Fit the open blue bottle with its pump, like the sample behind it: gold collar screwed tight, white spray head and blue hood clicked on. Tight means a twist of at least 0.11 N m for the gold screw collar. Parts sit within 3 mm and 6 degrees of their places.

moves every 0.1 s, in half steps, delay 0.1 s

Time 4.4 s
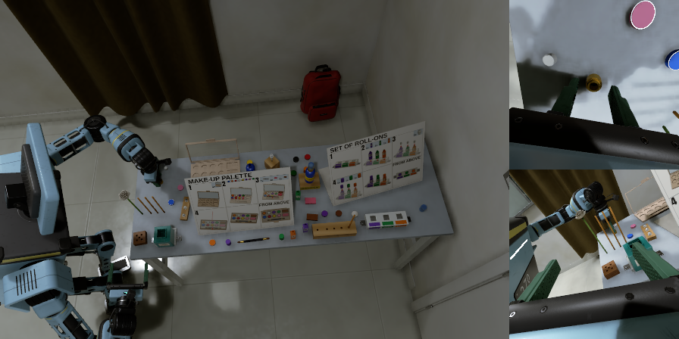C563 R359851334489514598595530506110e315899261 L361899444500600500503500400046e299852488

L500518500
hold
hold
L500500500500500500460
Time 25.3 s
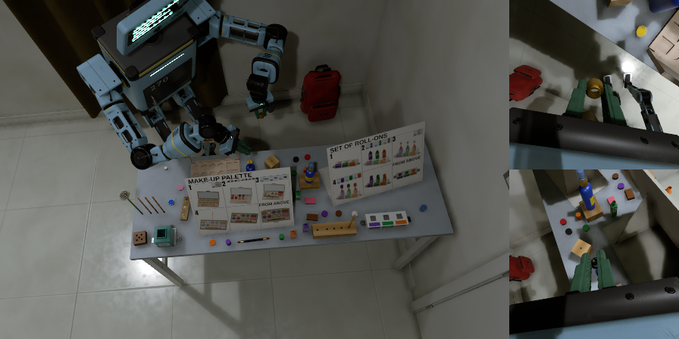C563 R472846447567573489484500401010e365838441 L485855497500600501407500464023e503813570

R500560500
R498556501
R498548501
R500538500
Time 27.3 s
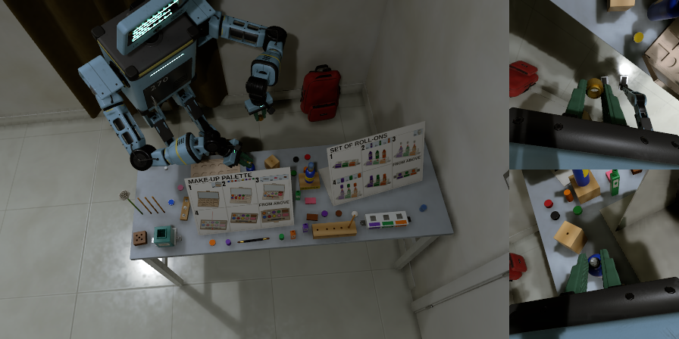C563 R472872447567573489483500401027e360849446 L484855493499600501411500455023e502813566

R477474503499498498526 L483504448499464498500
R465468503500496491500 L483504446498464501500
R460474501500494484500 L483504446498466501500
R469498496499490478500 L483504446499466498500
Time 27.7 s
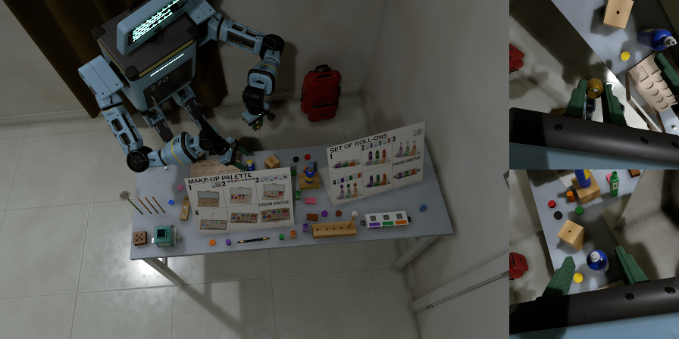C563 R467867448569571490485500401066e355849444 L480856482499600501425500434023e498814555

R480518492498486471500 L483504446499464498500
R487530493500484466500 L483504446500464500500
R490532494499482464500 L483502448500464500500
R493536495497482465500 L483504448497464499500
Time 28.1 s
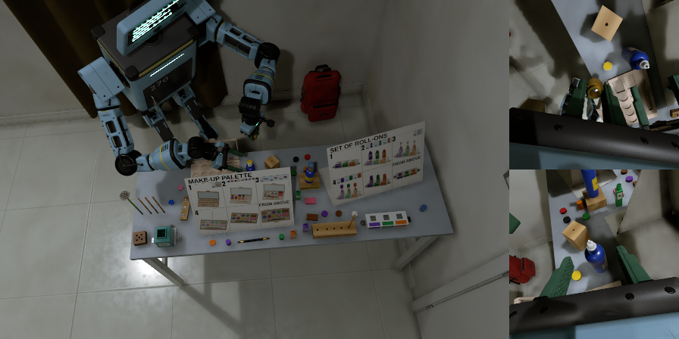C563 R462870446583556497495502400066e341854443 L477857470500600501446500416023e492815544

R495538498500484466500 L483504446497466499500
R499538503501484468500 L483504446500466500500
R502536504499486469500 L483504448500464500500
R504526503498490476500 L484504449499466498500
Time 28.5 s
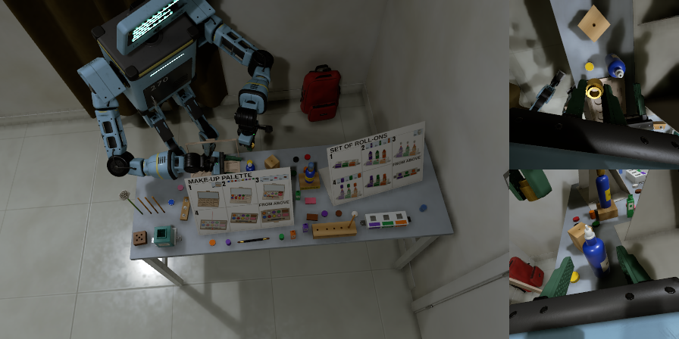C563 R461878446594533508508502400066e332855443 L473858458500600500470500405023e485814533

R498518496499496485500 L485504456499470498500
R497508495 L489502467497478499500
R497504499 L493502479498486501500
L496500488500494500500
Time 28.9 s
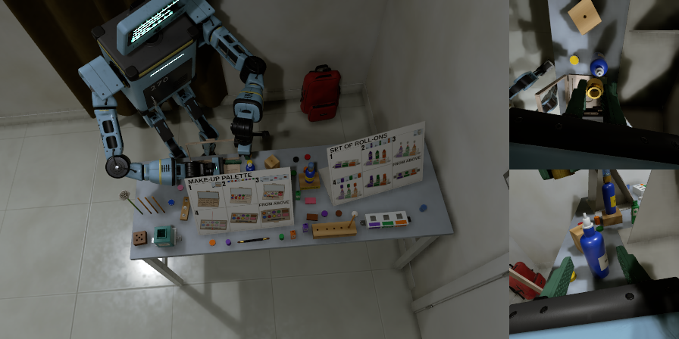C563 R461882446597521512512500401066e334847436 L470859449500600500492500400023e477813525

R501500502 L500500496500498500500
L500500500
hold
hold
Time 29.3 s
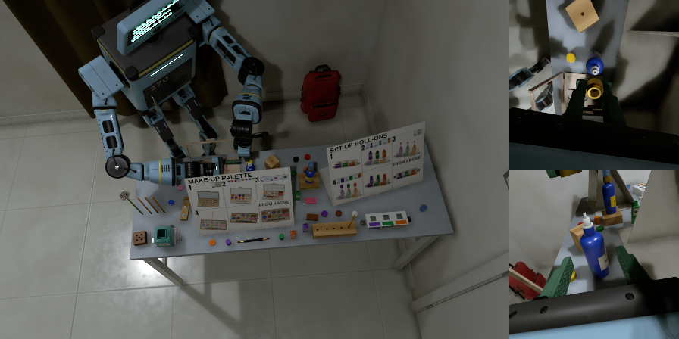C563 R461882446597521512512500401066e334847436 L470859447500600500495500400023e476812523

hold
R513502502
R527504504501498497500
R534506504
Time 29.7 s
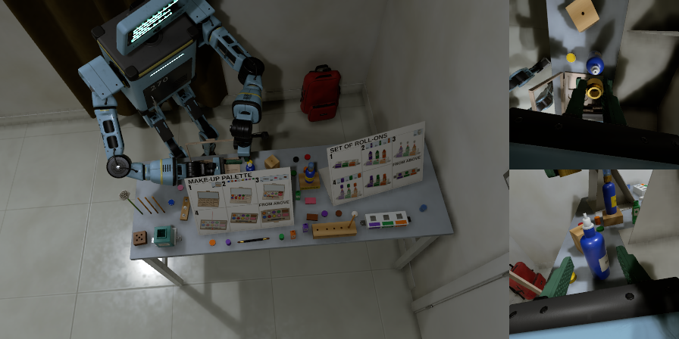C563 R463883447597521512513500401066e335847436 L470859447500600500495500400023e476812524

R535508502500500500500
R534512504
R534510504
R530510505
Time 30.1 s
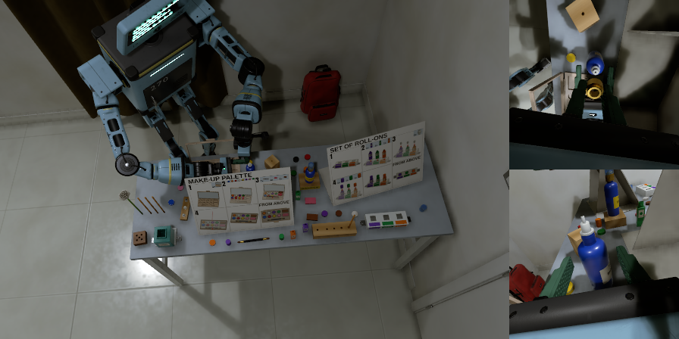C563 R470885447597520513513500401066e345844436 L470859447500600500495500400023e476812524

R522508502
R513502500
hold
hold
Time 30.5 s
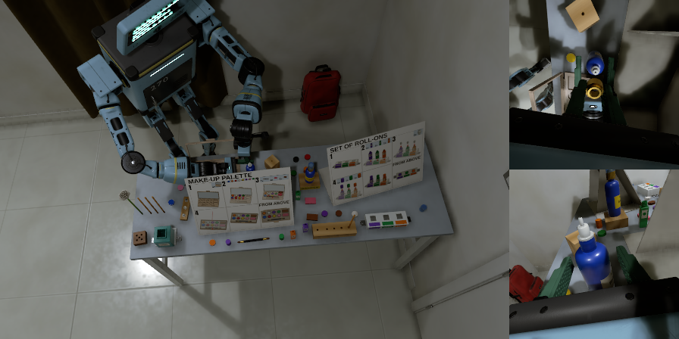C563 R474886448597521513513500401066e351843437 L470859447500600500495500400023e476812524

R497502499500500500460
R498502501500500500460
R500500500500500500460
R500500500500500500460
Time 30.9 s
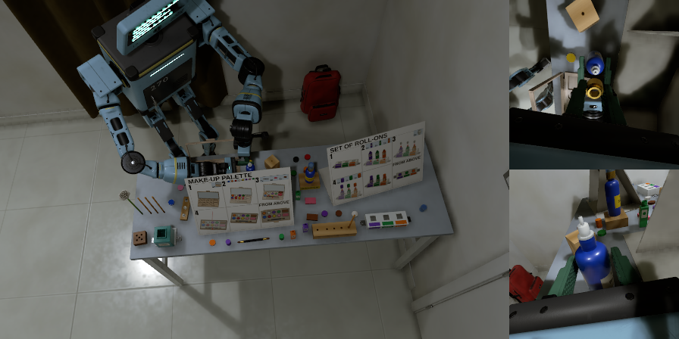C563 R474886448597521513513500401044e351843437 L470859447500600500495500400023e476812524

R500500500500500500490
R500500500500500500490
R500500500500500500490
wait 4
L502518499
L504538498
L504550498
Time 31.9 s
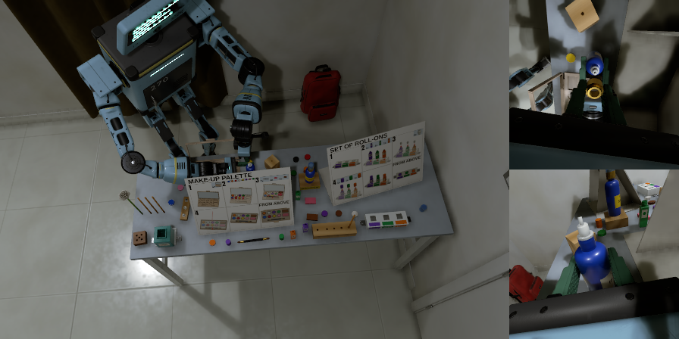C563 R474886448597521513513500401042e351843437 L470860447500600500495500400023e476813524

L504550498
L502544499
L499532498
L499520498
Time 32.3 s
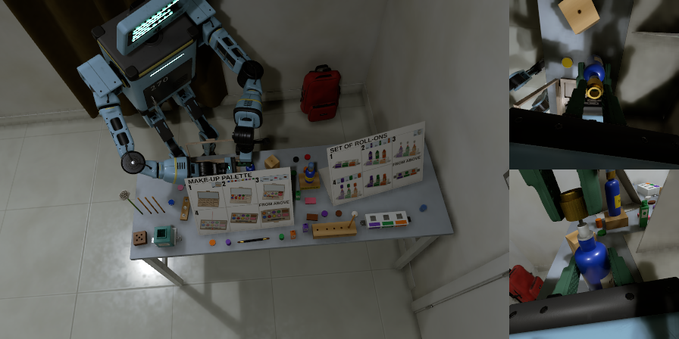C563 R474886448597521513513500401042e351843437 L471870447500600500495500400023e475817524

L500506500
hold
hold
L501504502
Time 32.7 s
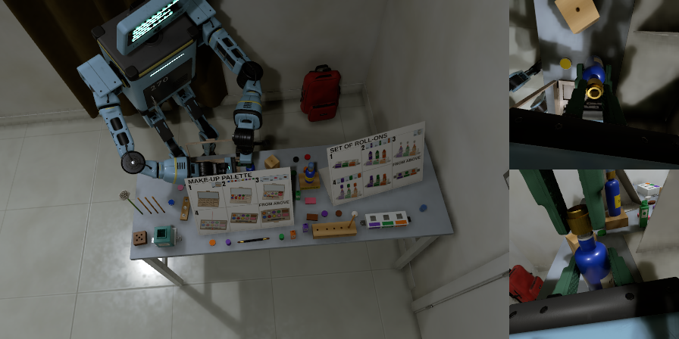C563 R474886448597521513513500401042e351843437 L470873447500600500495500400023e474819524

L501508502
L501512502
L500512500
L500512500
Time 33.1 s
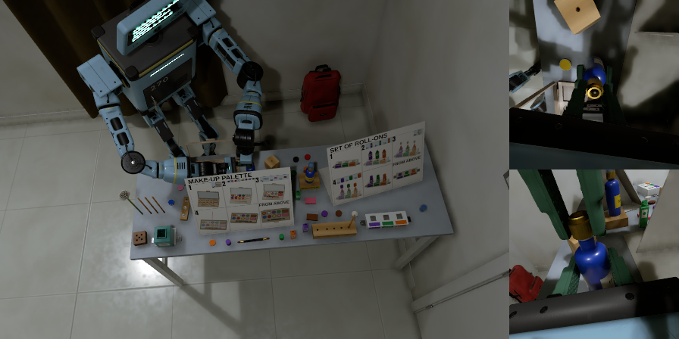C563 R474886448597521513513500401042e351843437 L471875447500600500495500400023e474819524

L500510500
L500506500
hold
hold
L500502500500522500500
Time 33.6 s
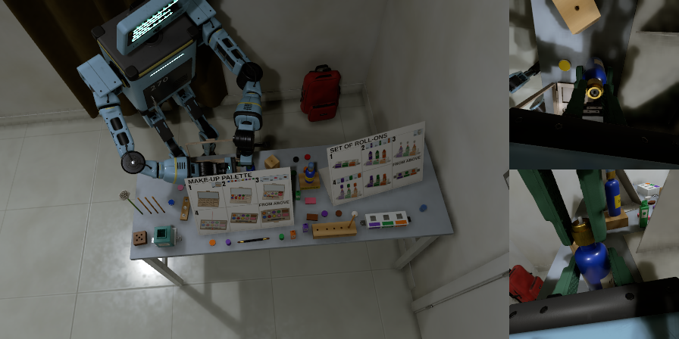C563 R474886448597521513513500401042e351843437 L471876447500600500495500400023e474820524

L500502500500550500500
L500502500500578500500
L503502501500598500500
L503502501500606500500
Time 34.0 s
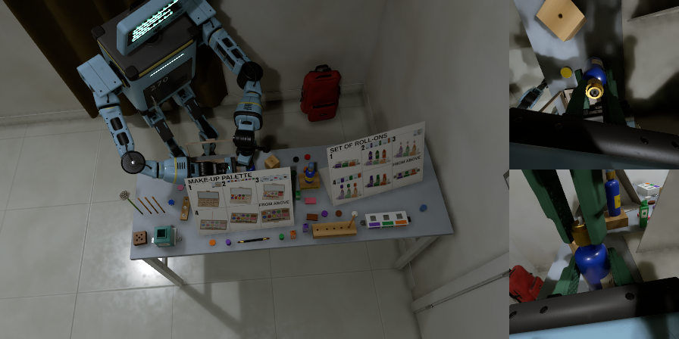C563 R474886448597520513513501401042e351843437 L471876447500600500461500408023e474819524

L502502499502608499500
L502502499502610499500
L502504499500610500500
L502504499500608500500
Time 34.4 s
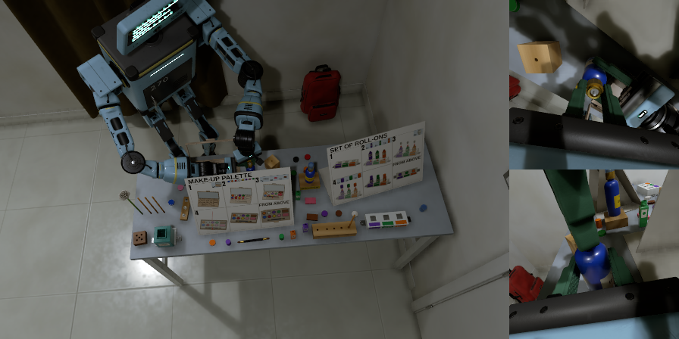C563 R474886448597520513513501401042e351843437 L471876447500600500406500465023e475817524

L502504499500608500500
L499504498502610499500
L499504498502610499500
L499504498500608500500
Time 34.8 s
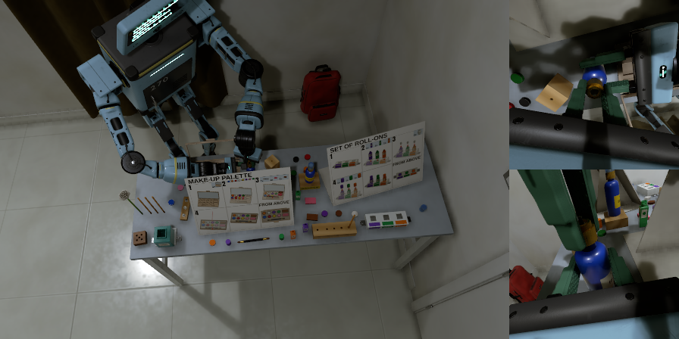C563 R474886448597520513513501401042e351843437 L471876447500600500411500545023e475815524

L499504498500610500500
L499504498500610500500
L499504498500610500500
L497504499500610500500
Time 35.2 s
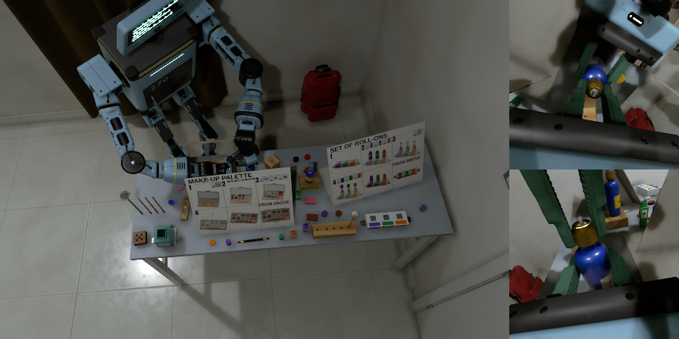C563 R474886448597520513513501401042e351843437 L471876447500600500472500596023e476814523

L497504499502608499500
L497504499502608499500
L497504499502610499500
L498504501502610499500
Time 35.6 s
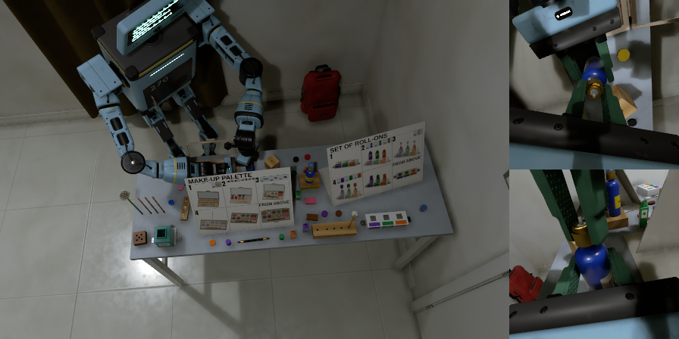C563 R474886448597520513513501401042e350843437 L471876447500600500552500586023e476813523

L498504501502606499500
L498504501502586499500
L498504501502562499500
L498504501502534499500
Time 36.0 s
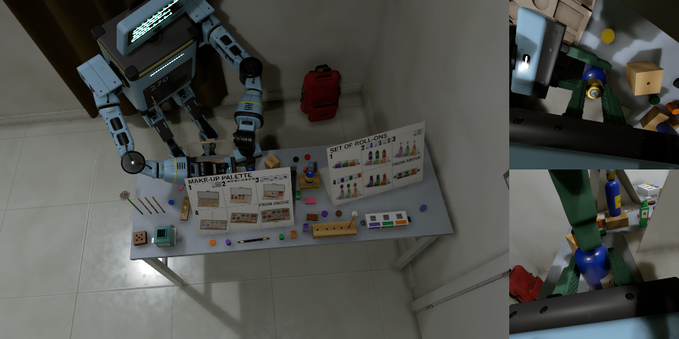C563 R474886448597520513513500401042e351843437 L471877447500600499596500527023e476812523

hold
hold
L499504503502500499510
hold
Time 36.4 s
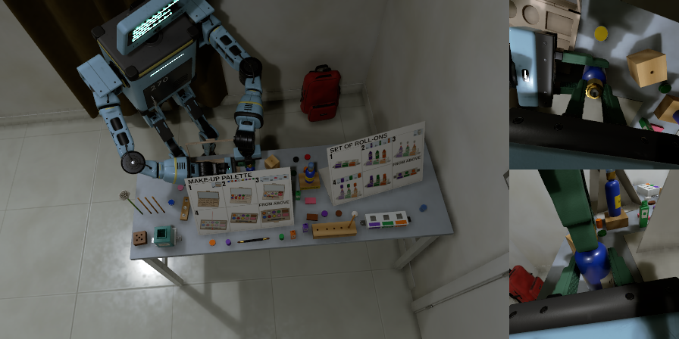C563 R474886448597520513513500401042e351843437 L471877447500600500599500512024e475812523

hold
hold
L500498500500496500500
L500498500500476500500
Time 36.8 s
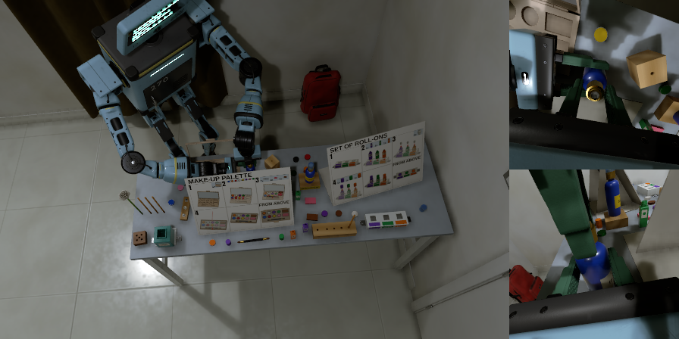C563 R474886448597521513513500401042e351843437 L471877447500600500599500512033e475812523

L502500499500452500500
L500502500500426500500
L500500500498404501500
L500498500498394501500
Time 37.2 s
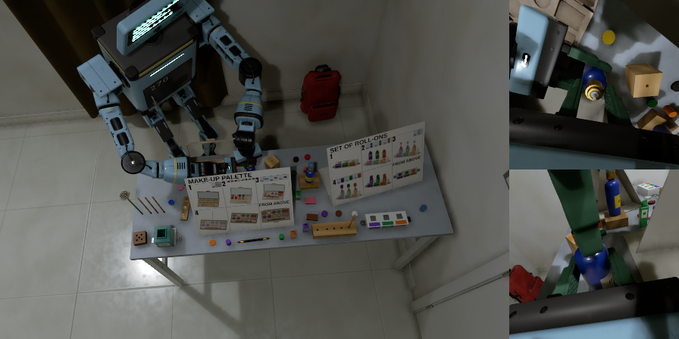C563 R474886448597521513513500401042e351843437 L471877447500600501589500545033e475812523

L500500500500392500500
L500500500500392500500
L500500500500392500500e498512501
L500500500500392500500
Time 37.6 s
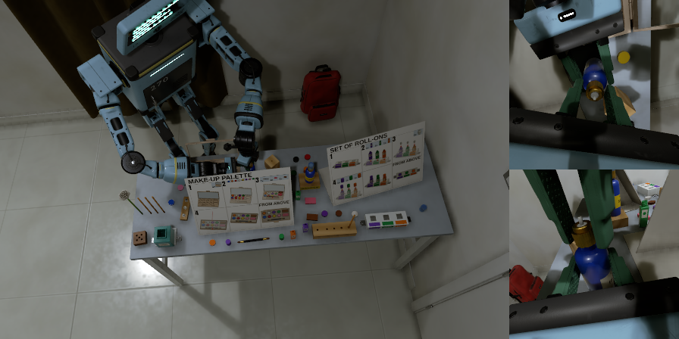C563 R474886448597521513513500401042e351843437 L471877447500600500519500598033e475814523

L500500500500392500500
L500498500499392498500
L500500500500392500500
L500500500500392500500
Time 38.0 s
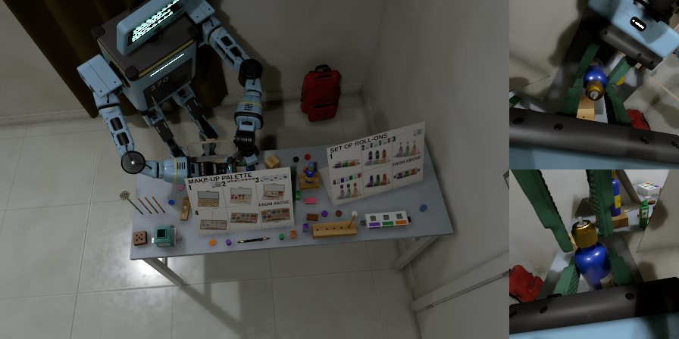C563 R474886448597521513513500401042e351843437 L471877447500600500450500587033e475815523

L500500500500392500500
L500500500500392500500
L500500500500392500500
L500500500499392498500
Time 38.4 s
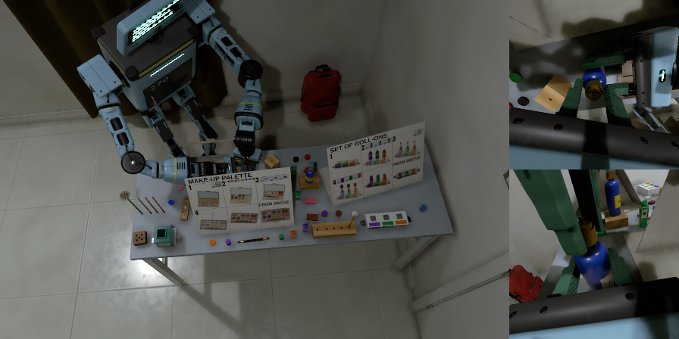C563 R474886448597521513513500401042e351843437 L471877447500600500401500512033e475816523

L500500500499392498500
L501500502500392500500
L500500500500392500500
L500500500500392500500
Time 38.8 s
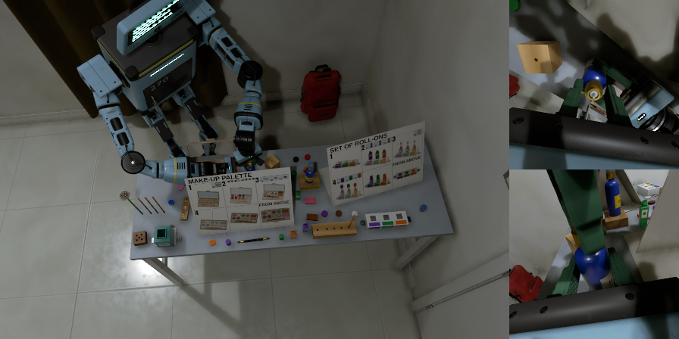C563 R474886448597521513513500401042e351843437 L471877447500600500417500444033e474817523

L500500500500392500500
L500500500500392500500
L500500500500394500500
L502500499499394498500
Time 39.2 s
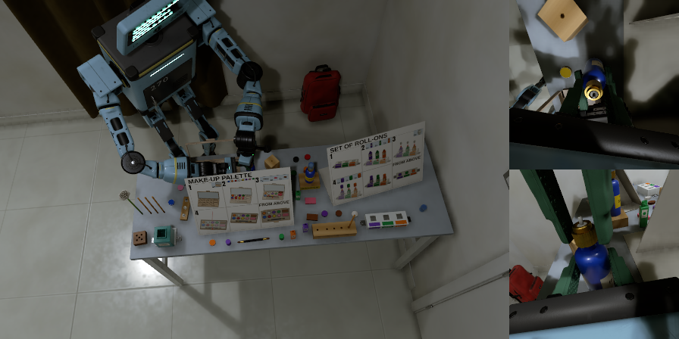C563 R474886448597521513513500401042e351843437 L471877447500600501494501400033e474819524

L500500500499392498500
L500500500498392501500e494516501
L500498500498396501500
L500500500500414500500
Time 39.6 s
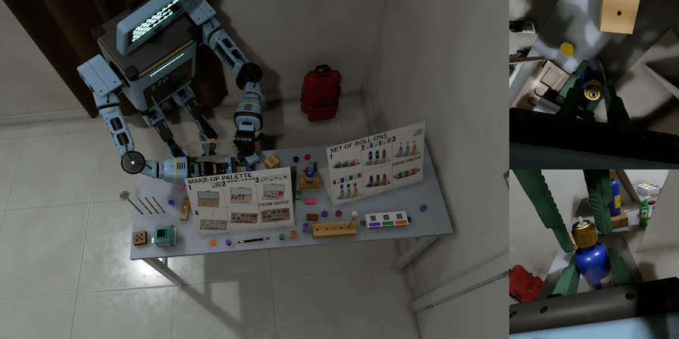C563 R474886448597520513513500401042e351843437 L471877447500600500561500421033e473821524

L498500501500438500500
L500500500500468500500
L502500499500490500500
hold
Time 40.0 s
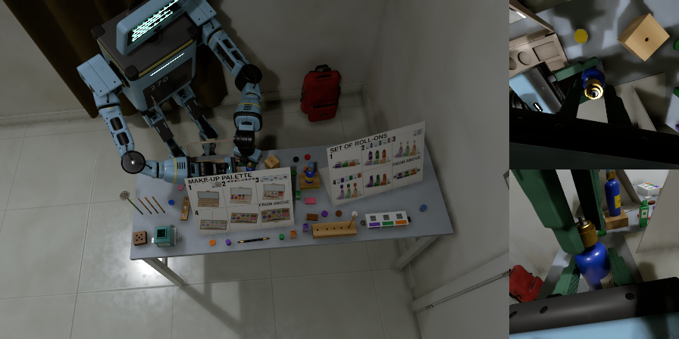C563 R474886448597520513513500401042e351843437 L471877447500600500591500458033e472823524

L500500500500500500484
hold
hold
hold
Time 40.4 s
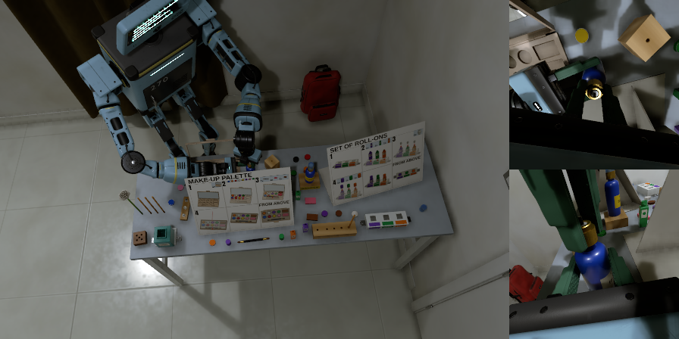C563 R474886448597521513513500401042e351843437 L471877447500600500591500458024e472823524

hold
hold
L502500499500522500490
L502500499500550500500
L500500500500578500500
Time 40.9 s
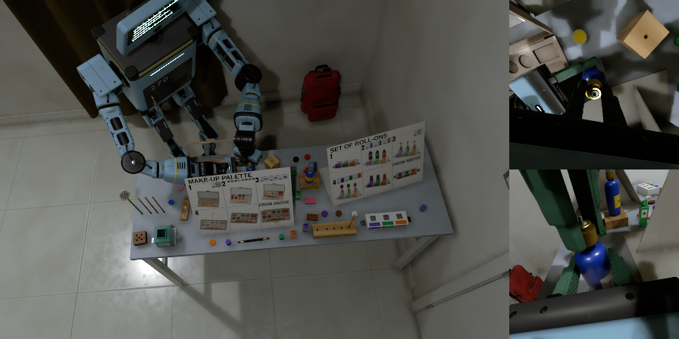C563 R474886448597521513513501401042e351843437 L471877447500600500585500448023e472823524

L500500500500598500500
L500500500502606499500
L500500500502608499500
L502500499500608500500
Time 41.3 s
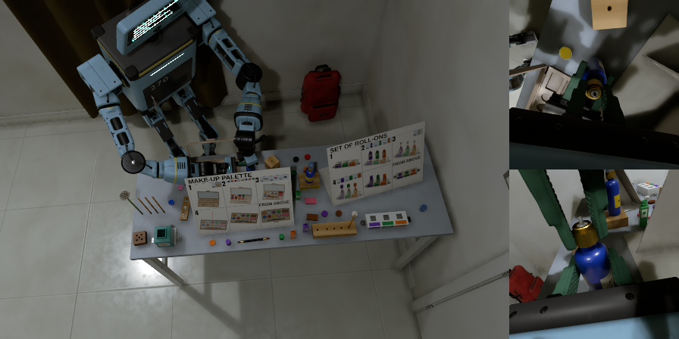C563 R474886448597521513513501401042e351843437 L471877447500600500529501404023e473821524

L503500501500608500500
L502500499499608498500
L500500500499608498500
L500500500502608499500
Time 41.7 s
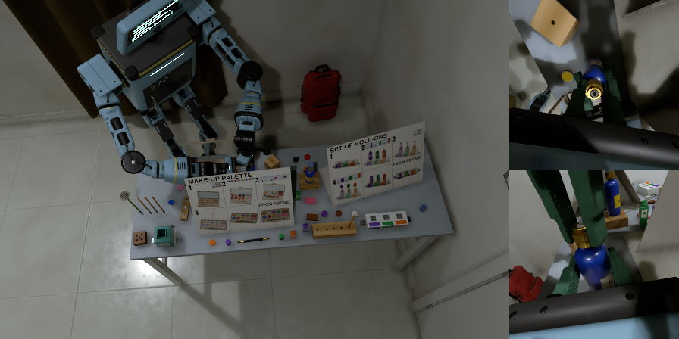C563 R474886448597521513513501401042e351843437 L471877447499600500450500413023e474819524

L502500499502608499500
L502502499499608498500
L502502499499608498500
L502502499499608498500
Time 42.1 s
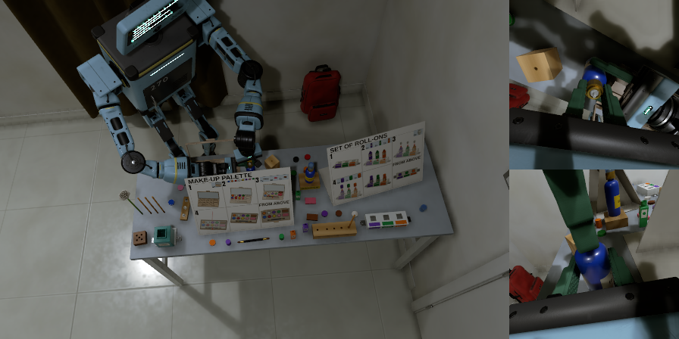C563 R474886448597520513513501401042e351843437 L471877447499600500403499477023e475817524

L502502499500608500500
L502502499500608500500
L500502500499608498500
L500502500499608498500
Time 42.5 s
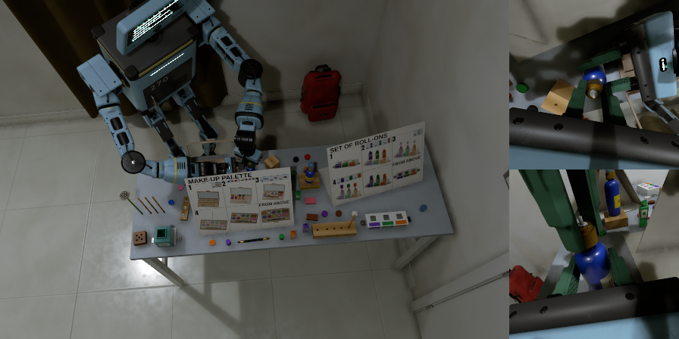C563 R474886448597520513513501401042e351843437 L471877447499600500417499556023e475815523

L500502500502608499500
L499502498502608499500
L500502500500608500500
L500502500500608500500
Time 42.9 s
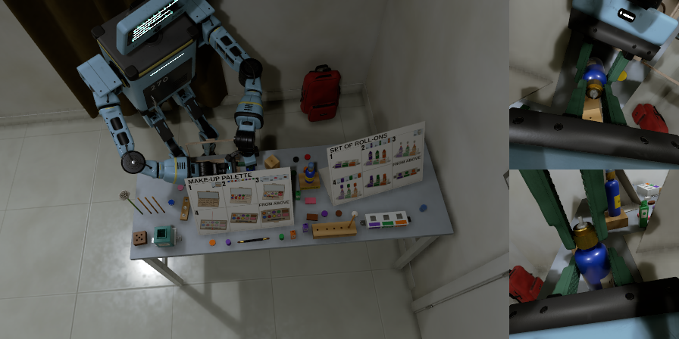C563 R474886448597520513513501401042e351843437 L471877447500600500484500599023e475814523

L500502500500608500500
L500502500502608499500
L500502500502608499500
L500502500502608499500
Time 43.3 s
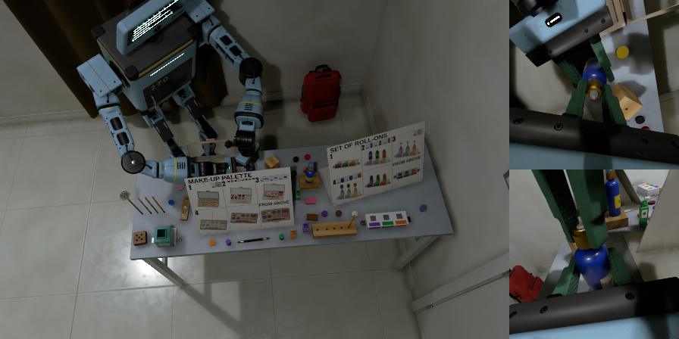C563 R474886448597520513513501401042e351843437 L471877447500600500561500579023e475812523

L500502500500604500500
L501502502500584500500
L501502502502562499510
L500502500502532499500
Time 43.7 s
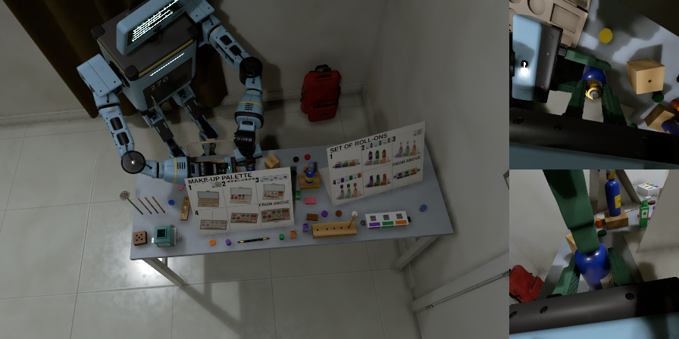C563 R474886448597520513513500401042e351843437 L471877447499600500598501522023e476812523

L500502500502510499500
hold
L500498500500496500500
L500498500500476500500
